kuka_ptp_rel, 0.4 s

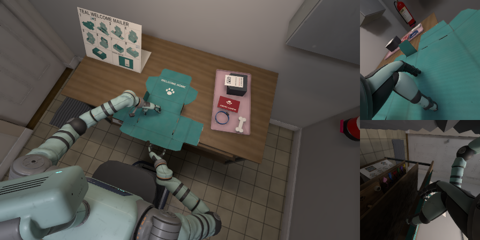R joints 8 44 -60 128 -7 -43 -1, 312 -72 817, 77 -1 -64, 6 100 6, 57, tips 13 5 105, 17 75 106, 5 74 105. L joints 43 25 -40 77 83 -68 -5, 507 49 816, -9 -9 -99, -50 87 -3, 79, tips 13 7 104, 18 -83 106, 3 -86 106. Torso joints 282. Base. Camera 201 -231 1797, 31 10 -95, 33 -94 1

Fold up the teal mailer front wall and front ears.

R: PTP_REL {A1 3.47, A2 -0.84, A3 4.57, A4 2.03, A5 11.67, A6 -5.33, A7 5.87}
R: GRIP(57.8)
R: SET_middle({middle_x -0.9, middle_y 0.9, middle_z -0.2})
L: PTP_REL {A1 0.04, A2 0.03, A3 -0.02, A4 0.08, A5 -0.01, A6 -0.04, A7 0.10}
L: GRIP(79.0)
L: SET_thumb({thumb_x -0.5, thumb_y -0.9, thumb_z 0.0})
L: SET_middle({middle_x 0.1, middle_y -1.1, middle_z 0.5})
